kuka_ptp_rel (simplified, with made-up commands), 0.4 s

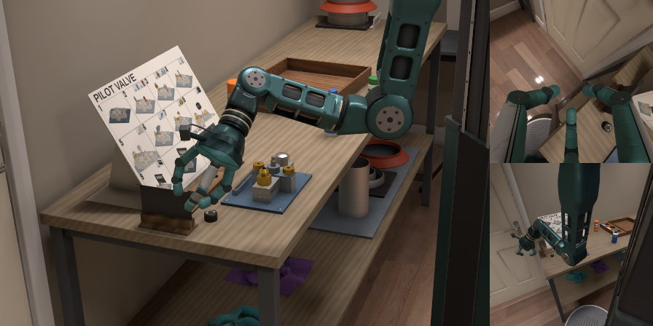R joints 20 2 108 48 -82 79, 508 -53 989, 54 -7 -84, -27 -96 -10, 42, tips 0 -29 152, 25 15 153, -26 15 152. Torso joints 829. Base. Camera 765 1237 1636, -25 -88 -40, -96 29 -3

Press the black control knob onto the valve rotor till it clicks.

PTP_REL {A1 -0.16, A2 -0.01, A3 -0.02, A4 -0.09, A5 0.12, A6 0.08}
GRIP(42.5)
SET_base({forward 0.1, left 0.0, turn_left -12.96})
